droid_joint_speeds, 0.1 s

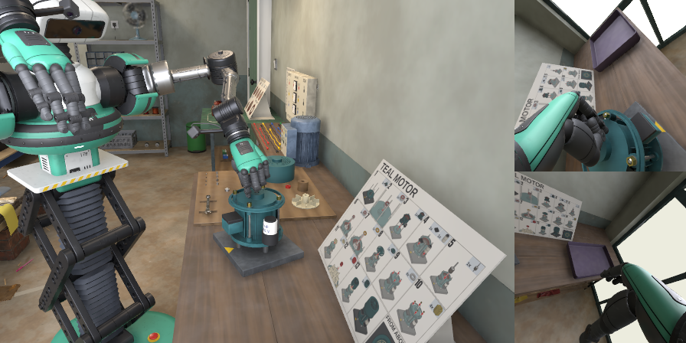R joints 109 61 -70 114 -99 95 -129, 462 -213 424, 0 0 -100, 100 0 0, 96, tips 15 -12 123, 21 106 124, 4 106 125, -13 107 122, -28 104 102. L joints 111 51 -117 106 69 -45 31, 548 163 179, 9 15 -98, -85 53 0, 0, tips 21 -43 81, 18 -42 122, 6 -44 74, -10 -40 66, -22 -38 60. Torso joints 307. Base. Camera 1041 -467 539, -56 75 -35, 80 60 0

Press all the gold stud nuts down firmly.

[-0.01, 0.01, 0.00, -0.01, 0.00, -0.01, -0.02, 0.00, 0.000, 0.000, 0.000, 0.000, 0.000, 0.000, 0.000, 0.000, 0.000, 0.000, 0.000, 0.000, 0.000, 0.000, 0.000, -0.01, -0.04, 0.01, -0.03, 0.01, -0.01, 0.01, 1.00, 0.000, 0.000, 0.000, -0.002, -0.013, 0.000, 0.000, 0.000, 0.000, 0.000, 0.000, 0.000, 0.000, 0.000, 0.000, 0.000, 0.000, 0.000, 0.00]
